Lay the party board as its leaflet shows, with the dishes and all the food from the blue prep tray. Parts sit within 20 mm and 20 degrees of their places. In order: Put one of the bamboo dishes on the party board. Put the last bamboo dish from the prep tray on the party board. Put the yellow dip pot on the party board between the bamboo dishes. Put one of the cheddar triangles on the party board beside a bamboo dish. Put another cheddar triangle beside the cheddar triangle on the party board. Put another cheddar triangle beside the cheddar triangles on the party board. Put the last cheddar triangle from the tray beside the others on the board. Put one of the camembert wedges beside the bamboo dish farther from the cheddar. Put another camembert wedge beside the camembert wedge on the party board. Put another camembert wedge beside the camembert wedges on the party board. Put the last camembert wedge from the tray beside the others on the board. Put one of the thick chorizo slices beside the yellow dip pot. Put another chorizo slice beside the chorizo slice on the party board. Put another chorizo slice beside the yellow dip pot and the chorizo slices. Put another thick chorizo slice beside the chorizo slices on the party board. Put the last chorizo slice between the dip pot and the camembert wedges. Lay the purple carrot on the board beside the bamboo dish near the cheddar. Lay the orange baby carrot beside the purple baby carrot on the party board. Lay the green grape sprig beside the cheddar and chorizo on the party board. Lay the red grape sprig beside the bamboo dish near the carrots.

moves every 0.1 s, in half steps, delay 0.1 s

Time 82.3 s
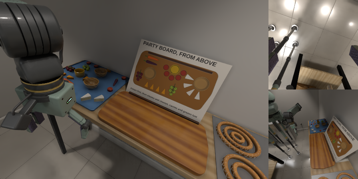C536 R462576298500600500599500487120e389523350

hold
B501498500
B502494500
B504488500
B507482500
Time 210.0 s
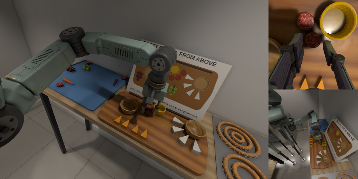C536 R532590345509599513592497461036e446542377

R471470533
R453486553
R438496571502498501503
R431500578
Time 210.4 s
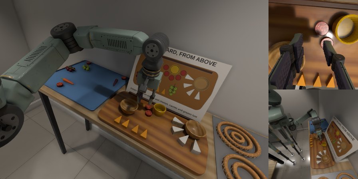C536 R522585356509599514592497462037e433540380

R430502580
R430500580499498502500
R431500578
R431500578500498500500
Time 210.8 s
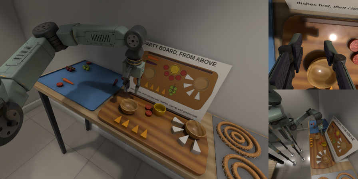C536 R508585371508599514593497463039e419543382

R429500582
R431500578502498501500
R431500578502496501500
R429500582
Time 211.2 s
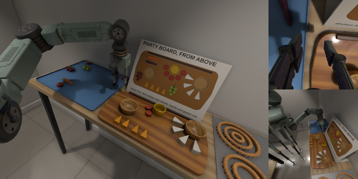C536 R493585389509599514593497464039e402547382

R430502580
R431500578e446490479
R430500580502498501500e448488478
R430498580502496501500e457498482
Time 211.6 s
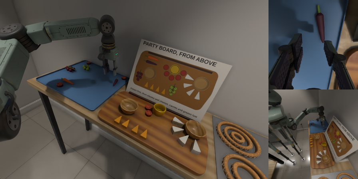C536 R475585409508599514594497465039e385549377

R432500579
R430500580
R431500578500498500500
R431500578
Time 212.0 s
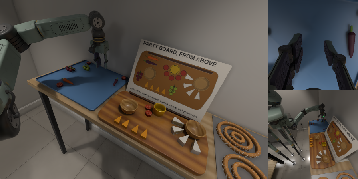C536 R461585424508599514594497466039e380550375

R430502580502498501500
R432500581
R433500577503496499500
R430504580
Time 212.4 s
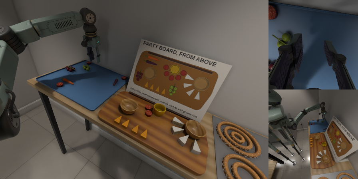C536 R446585441508599514594497467039e377552374

R431514578
R440528571502498501500
R455536554
R474536532
